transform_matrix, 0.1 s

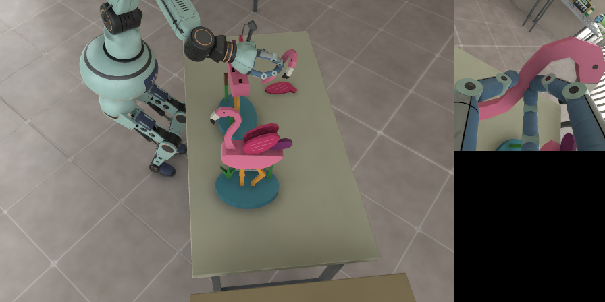R 607 -225 415, 87 30 -39, 36 -93 11, 9, tips 0 -23 147, 8 4 145, -4 5 146. Base. Camera 680 -1049 1201, -15 52 -84, 96 26 -1
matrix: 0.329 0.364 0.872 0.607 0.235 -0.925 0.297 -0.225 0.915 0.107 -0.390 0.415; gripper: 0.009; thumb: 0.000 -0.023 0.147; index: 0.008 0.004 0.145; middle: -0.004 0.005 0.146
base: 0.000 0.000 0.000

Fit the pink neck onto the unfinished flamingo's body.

matrix: 0.330 0.364 0.871 0.608 0.236 -0.925 0.297 -0.225 0.914 0.107 -0.391 0.415; gripper: 0.000; thumb: -0.001 0.001 0.134; index: 0.002 -0.009 0.138; middle: 0.007 -0.013 0.134
base: -0.005 0.008 -0.008
